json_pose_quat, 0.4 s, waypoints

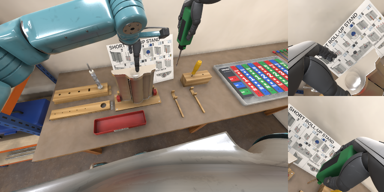R 470 -256 424, 0 0 -100, 100 -4 0, 36, tips 15 20 124, 23 71 126, 6 71 125. L 483 -67 336, 0 -1 -100, -100 4 0, 96, tips 15 12 123, 24 -104 125, 6 -106 125. Base. Camera 121 -16 616, 53 -13 -84, -24 -97 0
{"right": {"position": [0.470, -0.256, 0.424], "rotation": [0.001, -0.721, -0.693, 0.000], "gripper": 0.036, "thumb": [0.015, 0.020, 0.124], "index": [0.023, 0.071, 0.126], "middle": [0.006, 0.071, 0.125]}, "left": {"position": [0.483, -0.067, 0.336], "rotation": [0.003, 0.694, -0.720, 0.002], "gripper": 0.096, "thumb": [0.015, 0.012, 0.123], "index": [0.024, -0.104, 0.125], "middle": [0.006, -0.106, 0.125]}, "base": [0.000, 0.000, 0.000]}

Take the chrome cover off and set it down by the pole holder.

{"right": {"position": [0.471, -0.256, 0.429], "rotation": [0.001, -0.721, -0.693, 0.001], "gripper": 0.021, "thumb": [0.016, 0.051, 0.115], "index": [0.022, 0.054, 0.121], "middle": [0.005, 0.055, 0.120]}, "left": {"position": [0.484, -0.067, 0.340], "rotation": [0.002, 0.694, -0.720, 0.002], "index": [0.023, -0.106, 0.124]}}
